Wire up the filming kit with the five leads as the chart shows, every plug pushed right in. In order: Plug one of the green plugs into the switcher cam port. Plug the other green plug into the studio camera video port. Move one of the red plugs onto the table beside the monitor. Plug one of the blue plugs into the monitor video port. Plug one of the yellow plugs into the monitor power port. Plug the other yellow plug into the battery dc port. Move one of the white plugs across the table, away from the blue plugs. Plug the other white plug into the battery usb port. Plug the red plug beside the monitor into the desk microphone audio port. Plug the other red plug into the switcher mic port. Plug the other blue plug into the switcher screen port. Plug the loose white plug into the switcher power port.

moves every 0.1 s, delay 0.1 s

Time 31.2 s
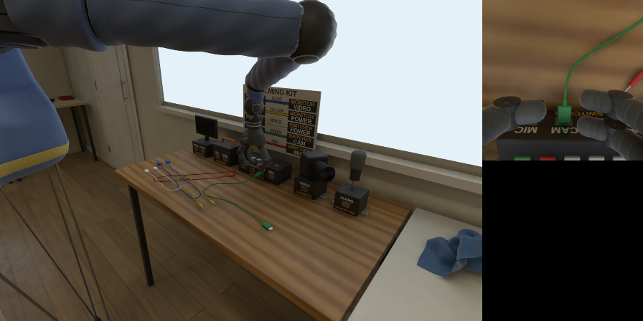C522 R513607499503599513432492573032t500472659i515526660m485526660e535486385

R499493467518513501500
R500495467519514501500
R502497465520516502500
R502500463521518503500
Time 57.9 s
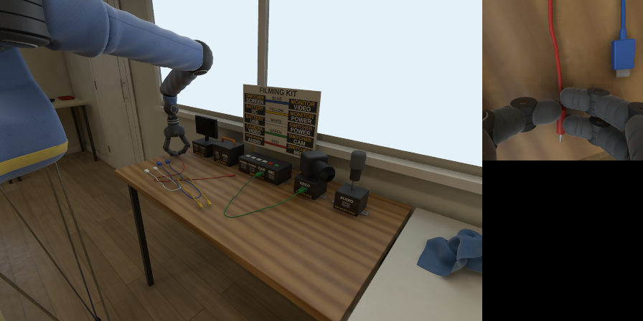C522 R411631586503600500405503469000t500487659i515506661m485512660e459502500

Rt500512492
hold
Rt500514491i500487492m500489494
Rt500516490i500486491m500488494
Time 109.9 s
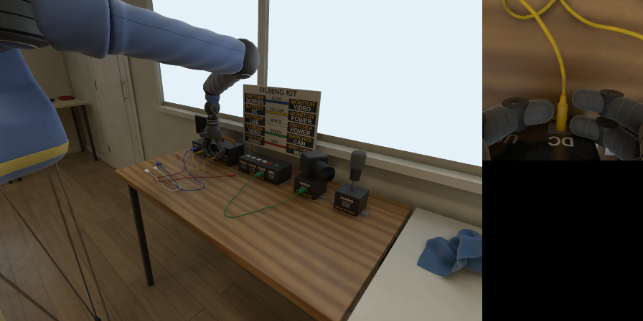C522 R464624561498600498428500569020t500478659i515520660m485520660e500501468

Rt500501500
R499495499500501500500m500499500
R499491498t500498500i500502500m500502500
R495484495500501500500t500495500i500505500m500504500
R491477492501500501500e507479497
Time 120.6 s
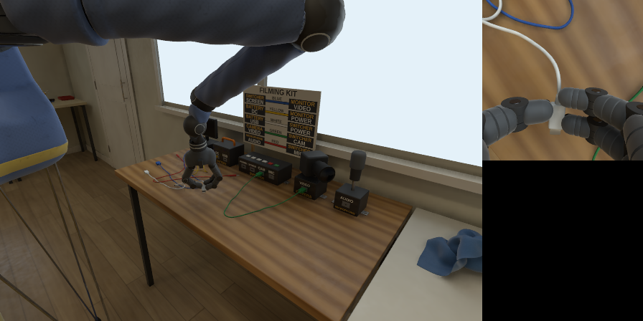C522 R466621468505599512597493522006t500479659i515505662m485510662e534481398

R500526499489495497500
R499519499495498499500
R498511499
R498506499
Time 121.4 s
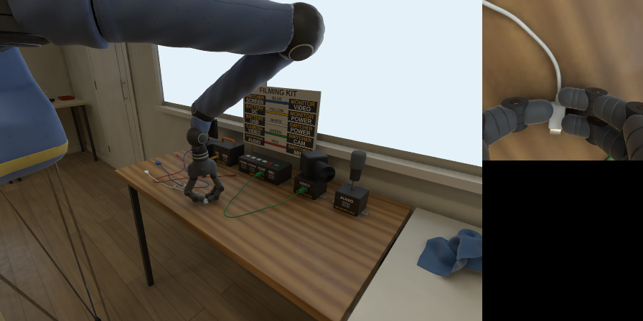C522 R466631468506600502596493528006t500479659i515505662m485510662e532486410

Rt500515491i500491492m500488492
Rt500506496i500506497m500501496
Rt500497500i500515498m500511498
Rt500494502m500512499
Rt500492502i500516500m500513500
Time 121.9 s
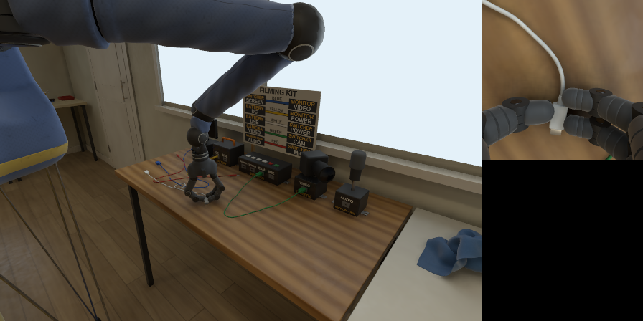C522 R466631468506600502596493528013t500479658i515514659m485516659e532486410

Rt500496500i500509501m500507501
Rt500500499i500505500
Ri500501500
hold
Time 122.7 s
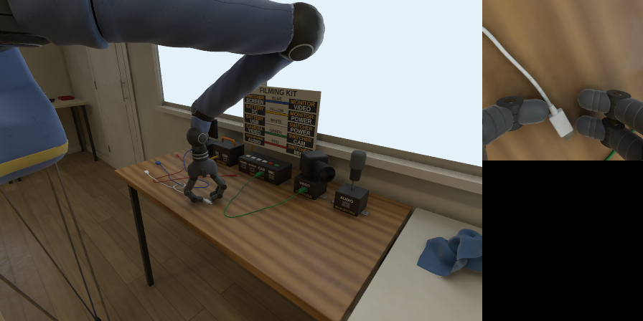C522 R466630468507600502596493528028t500474659i515525660m485525660e532485409

R498473500501501499500e504485492
R496463500506504500500e506481477
R492456503512509502500
R481457511518515505500
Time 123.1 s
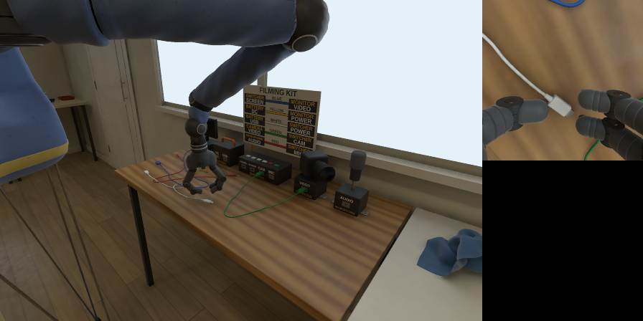C522 R466618469507599508597492523028t500474659i515525660m485525660e534478400

R468464521523520509500
R461479528524524515500e504517457
R460493529522526521500e501524459
R460499530520527525500
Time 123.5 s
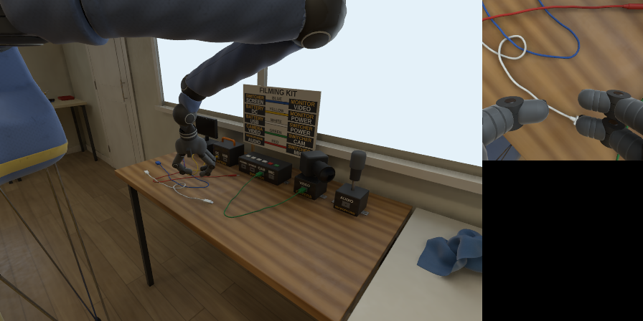C522 R452606479498593538599506490028t500474659i515525660m485525660e535483387

R459500530516529530500
R458501531513530535500
R458501532507529535500e496529503
R458501533500527534500e495523523
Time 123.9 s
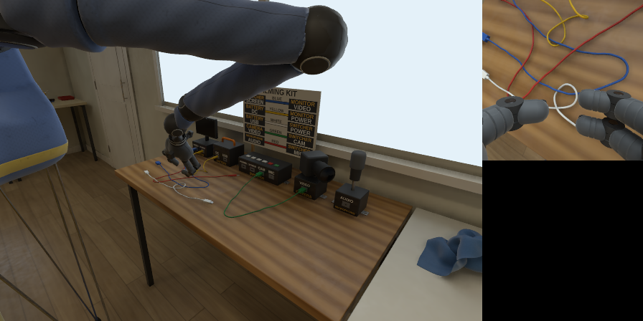C522 R434606493483579559574550455028t500474659i515525660m485525660e534496385

R456502533494525533500e493523532
R458502532491524531500
R459501530489524529500
R463501527487523524500
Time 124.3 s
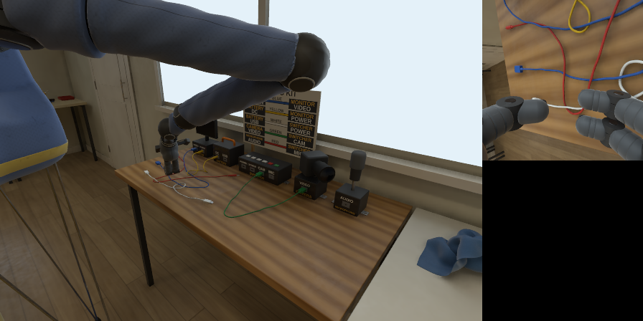C522 R417607508471574561522567429028t500474659i515525660m485525660e530505403

R465499526486521518500
R466499525485520515500e482499558
R469500523484520512500
R473501521483520507500m500499500
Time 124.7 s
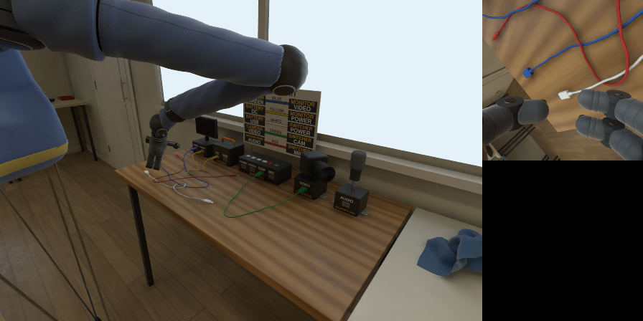C522 R402607519468578555480551416028t500474659i515525660m485525660e523506428

R475501518483519505500
R476502517482519504500
R478505516481520501500
R480510515480521498500e454487568
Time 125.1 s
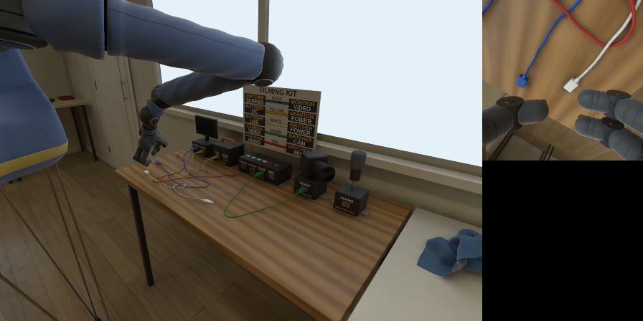C522 R392609527475587542452526416028t500474659i515525660m485524660e509503455

R482513514479521497500e451488563
R485516511478521495500
R490519507477521491500
R494518504479519490500e447496547
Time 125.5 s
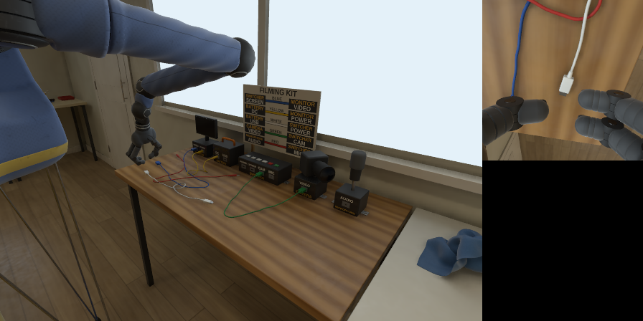C522 R386616532489598518428505431028t500474659i515525660m485524660e488500480

R496512502485513491500e457486537
R498506500491507494500e472484524
Re487490511
hold
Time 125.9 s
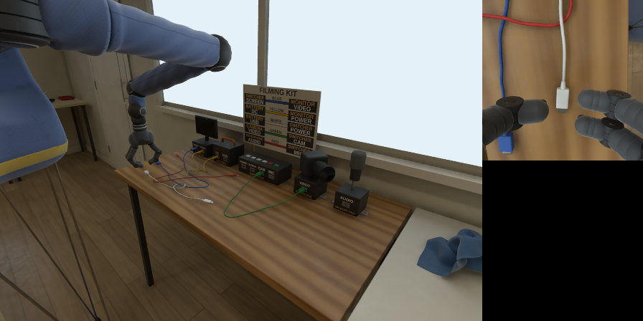C522 R386621533500600500417500444028t500474659i515525660m485524660e476495491

hold
hold
R499506500501499501500
R499512499502499503500
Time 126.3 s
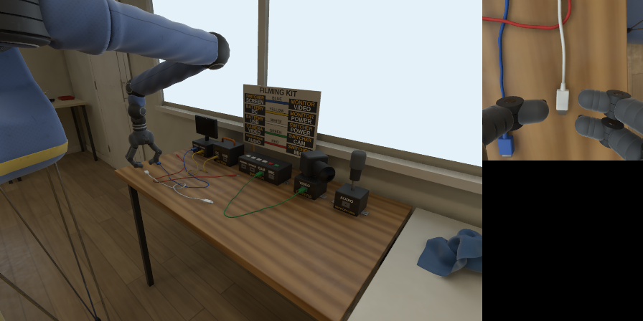C522 R386621533500600500417500444028t500474659i515525660m485524660e476495490

R499517498503499505500
R499519498504498506500
R500518498
R499515498
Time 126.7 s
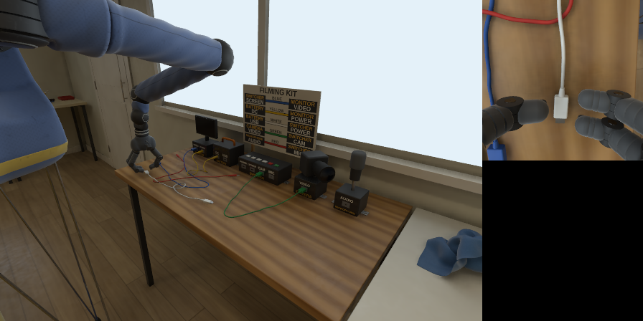C522 R386630532494600504419497442028t500474659i515525660m485524660e480503486

R498510500
R499505500
R499504500t500499501
R499504499i500500502
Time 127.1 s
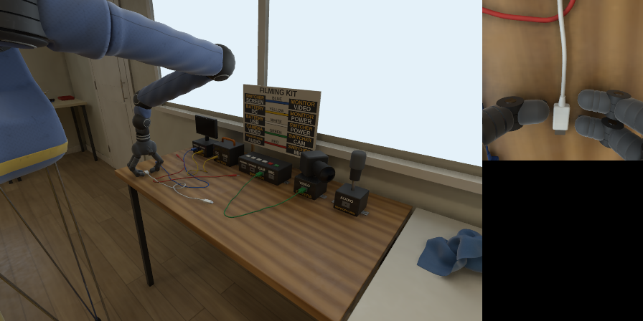C522 R385633532493600505419497442027t500475658i515524659m485524660e480504485

hold
Rt500498502
Rt500502502i500498502m500495500
Rt500504501i500497502
Rm500495500
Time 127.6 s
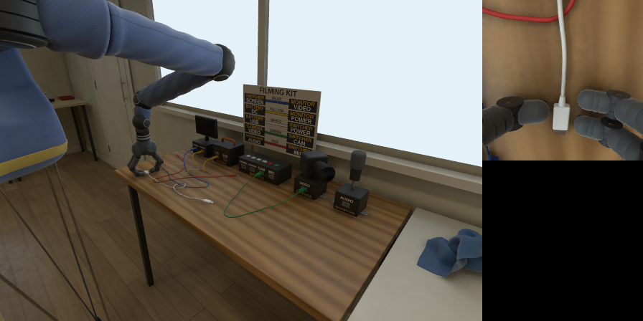C522 R386633532493600505419497442023t500476658i515523659m485521660e480504485

Rt500503501i500496502m500495500
R499504499t500502501m500495500
Rt500502501i500497502m500495500
Rt500503501i500496502m500495500
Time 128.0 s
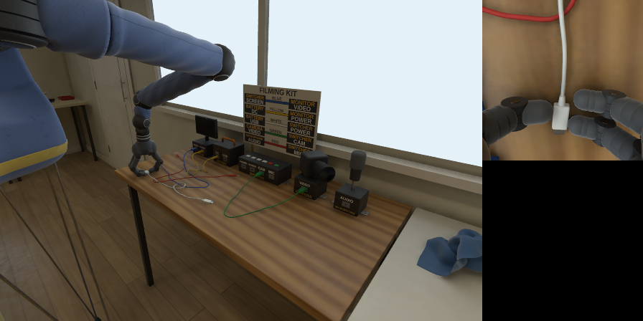C522 R386633532493600505419497442016t500479658i515519659m485516661e480504485

Rt500498501m500500499
Ri500496501
Ri500496501
hold
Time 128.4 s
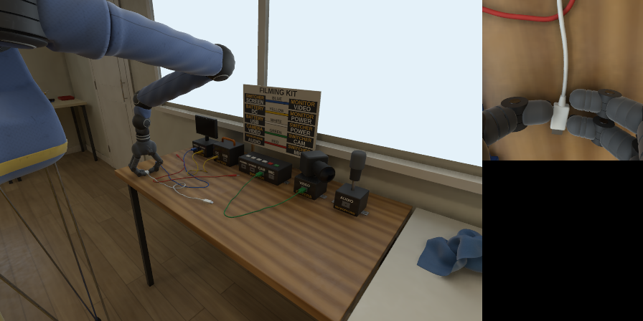C522 R385633532493600504419497442014t500479657i515515658m485516660e480504485

Ri500497502
Ri500497502
hold
Ri500497502
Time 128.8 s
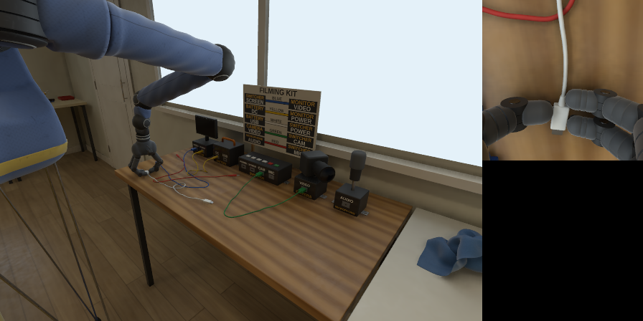C522 R385633532493600505419497442012t500479657i515511658m485516660e480504485

Ri500497502
Ri500497502
Rt500503500i500500501m500498499
Rt500509497i500496498m500493497
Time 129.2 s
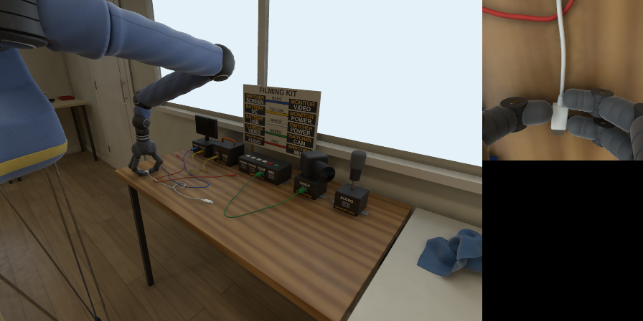C522 R385633532493600504419497442011t500479657i515509658m485516660e480504485

Rt500515494i500492496m500488495
Rt500515493i500490495m500488494
Ri500489495m500488494
Rt500514493m500487494
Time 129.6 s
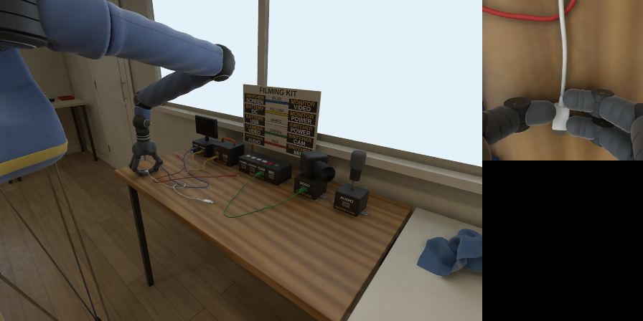C522 R386633532493600505419497442008t500482657i515509658m485515659e480504485

hold
Rt500515493
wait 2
R499500498
R499495498
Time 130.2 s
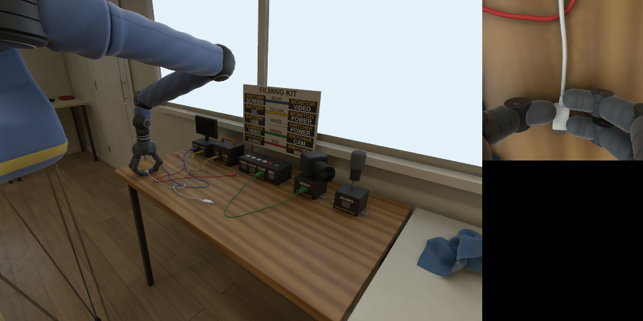C522 R386633532493600505419497442007t500482657i515509658m485515660e480504485

R499486498
R499475499501500501500t500515491i500487494m500485493
R501466499505503503500e520482488
R505461499509506506500e532481477
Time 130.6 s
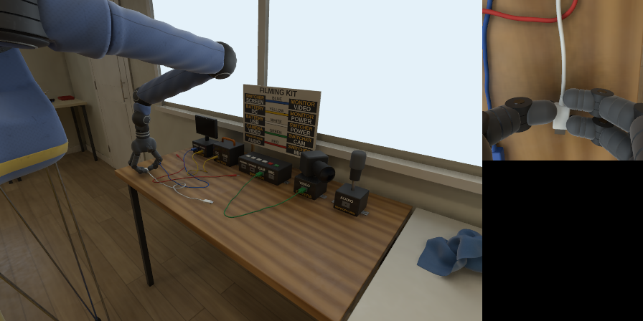C522 R386626532492599506418497442007t500482658i515509659m485515660e485499483

R514464499512508509500e543482464
R522470499514510511500e552490450
R526476499514511512500t500517491i500487493
R529485501512512513500
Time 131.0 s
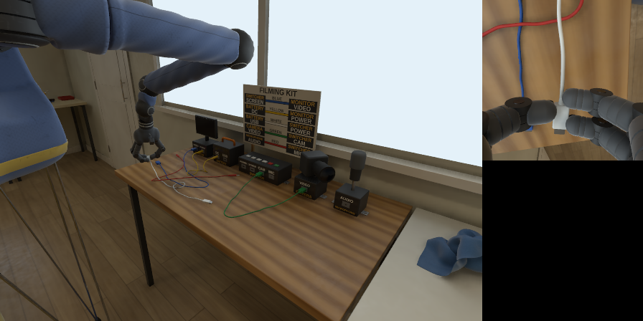C522 R393611532482595526412496453007t500482658i515509660m485514660e504494464

R531494501511513514500
R533498502512513514500
R537500501512515515500e536526420
R542503501512517516500e531525418
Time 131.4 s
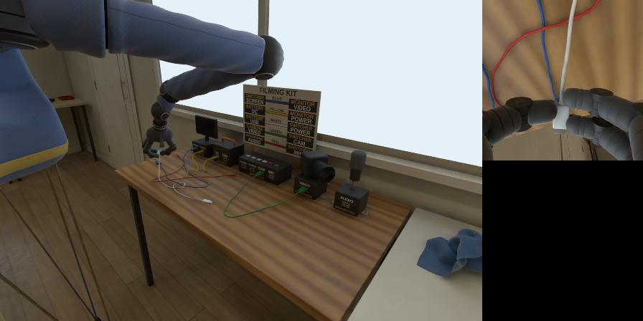C522 R406608533471584546406485469007t500483659i515509660m485515661e521503434

R548504502510519515500e524522424
R553504503505521513500e517514438
R554503504498522511500i500486492m500484492e511501460
R553502506490522507500
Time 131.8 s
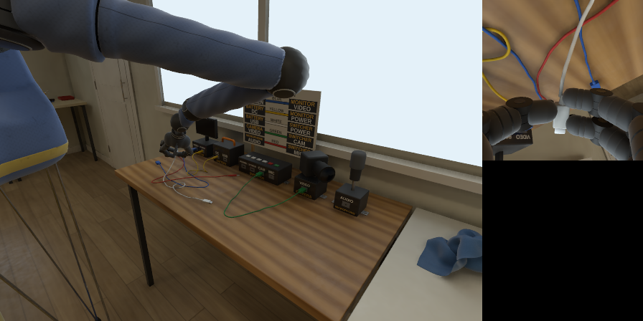C522 R428609535472573562406467496006t500483659i515509661m485515661e528508410

R551502507481521503500
R551502508475522501500
R550504510471522499500e489475549
R548509511470520497500e481476563
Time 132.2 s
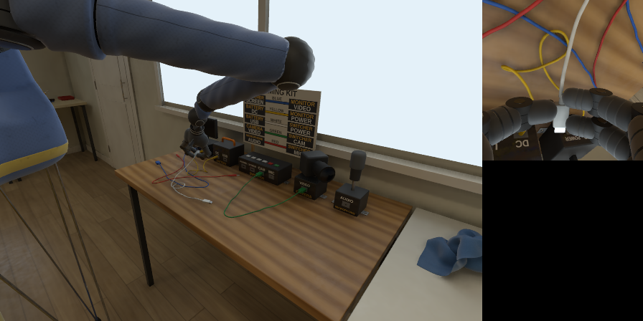C522 R451611537485588546413466536006t500483659i515509661m485514661e527499420

R539514513471517495500t500518489i500485491m500484491
R526520513475513495500
R516521513481509495500
R510519511489504496500
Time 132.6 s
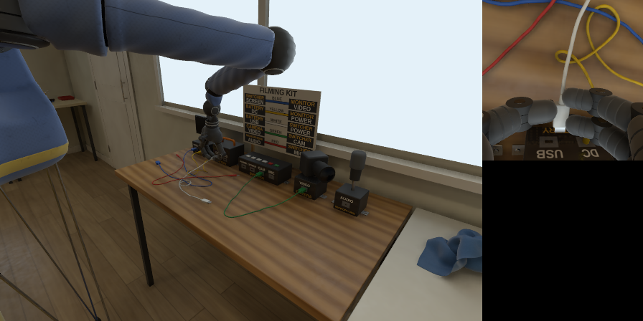C522 R467619542495599513423488563006t500483659i515509661m485514661e517496444

R507513509495502498500
R506507506
R503502504
hold
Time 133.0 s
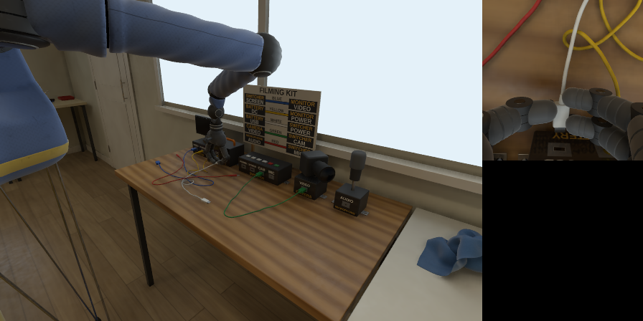C522 R471625545497600506425494566006t500483659i515509662m485514661e514498449

hold
hold
hold
hold
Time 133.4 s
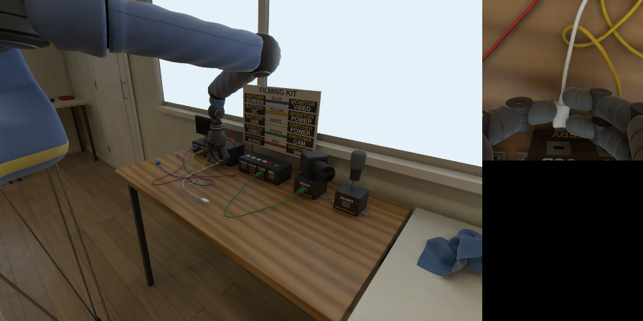C522 R471625546498600506425495566006t500483659i515509662m485514661e514498450

hold
R499497499
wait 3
R499498500
R500497502502501500500
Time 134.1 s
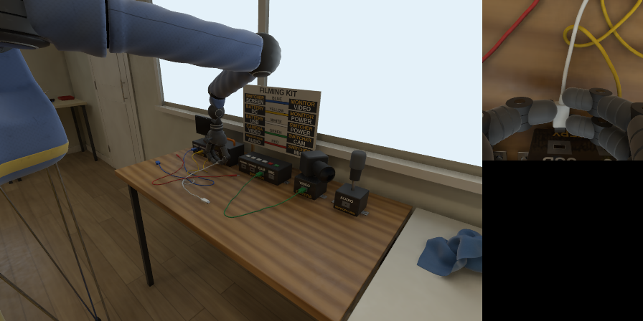C522 R471625546498600506425495566006t500483659i515509662m485514661e514498449

R501496503504502500500
R502496503504502500500
R502497504503502500500
R502498504502501500500
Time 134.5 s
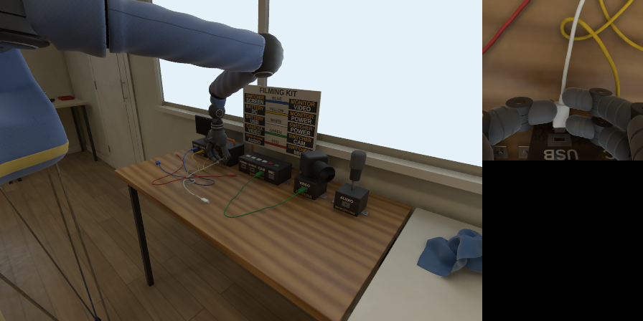C522 R472624548498599511427491568006t500483659i515509662m485514661e515498447

R502498504
R503498504
R503498503
R502498503
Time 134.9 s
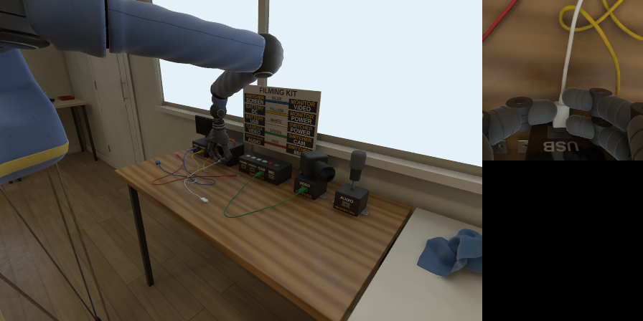C522 R474624549498599511427491568006t500483659i515509662m485514661e515498447

R502498503
R503498504
R504498505
R505498506
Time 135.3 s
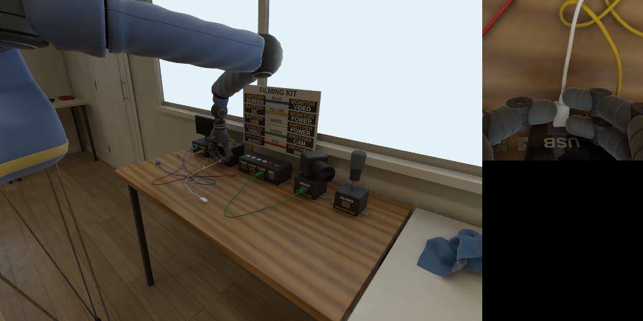C522 R474624550498599511427491568006t500483659i515509662m485514661e515498448

R499499499
hold
hold
hold
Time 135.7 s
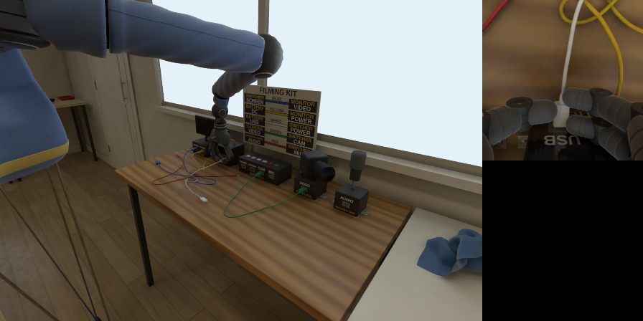C522 R475624551498599512427490568006t500483659i515509662m485514661e515498447

R497498498
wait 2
R499498500
R500498501
R502498503
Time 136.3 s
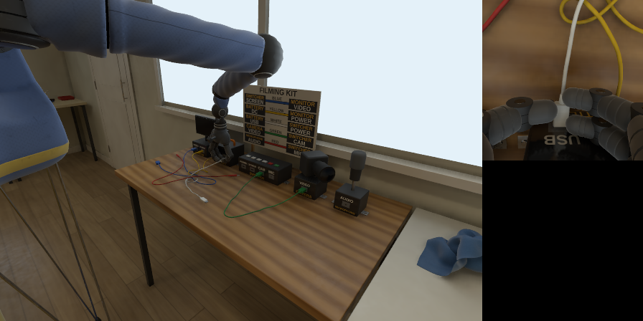C522 R475624551498599511427491568006t500483660i515509662m485514661e515499447

R503498504
R505498506
R505498506
hold
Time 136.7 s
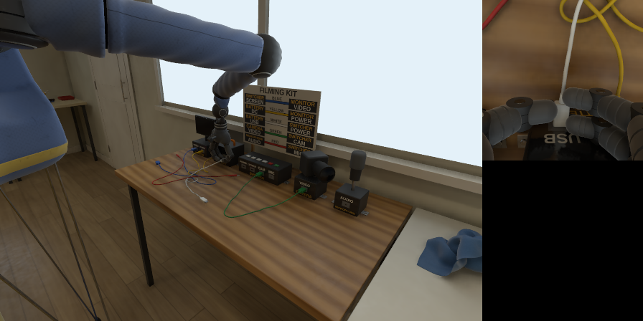C522 R475624551498599511427491567006t500483659i515509662m485514661e514499448

hold
hold
R502498503
R500498501m500483491
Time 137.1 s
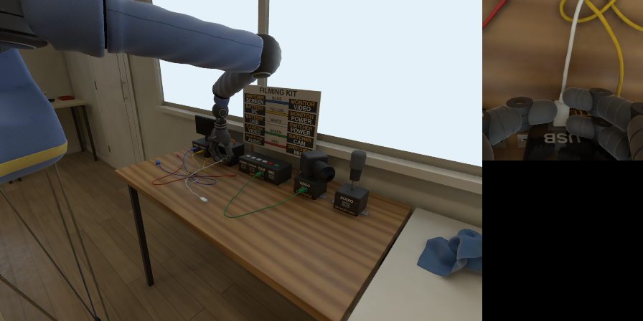C522 R475624551498599511427491568006t500483659i515509662m485514661e514499448

Rt500512493i500492493m500489494
R500498501t500501498i500504497m500500497
Rt500493500i500511498m500507498
Rt500492501i500513499m500508499
